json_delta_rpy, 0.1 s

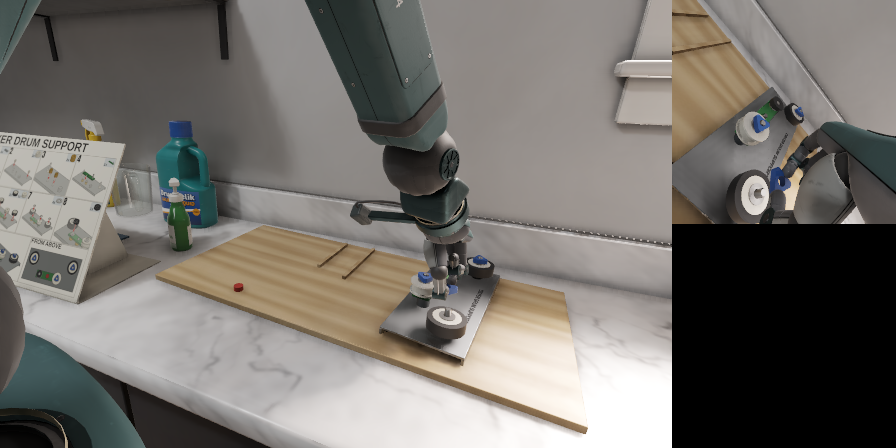R 553 -101 98, 1 -19 -98, 100 4 1, 10, tips 18 29 107, 18 63 108, 6 45 63. Base. Camera 83 -232 362, 76 55 -34, 59 -80 3

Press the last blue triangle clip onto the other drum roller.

{"arm": {"position": {"x": -0.4, "y": -1.3, "z": -5.9}, "rotation": {"roll": 0.0, "pitch": 0.0, "yaw": -0.2}, "grip": 0.08, "thumb": {"thumb_x": 0.0, "thumb_y": -1.1, "thumb_z": 0.0}, "index": {"index_x": 0.1, "index_y": 1.0, "index_z": 0.3}, "middle": {"middle_x": 0.0, "middle_y": -0.6, "middle_z": 2.3}}}
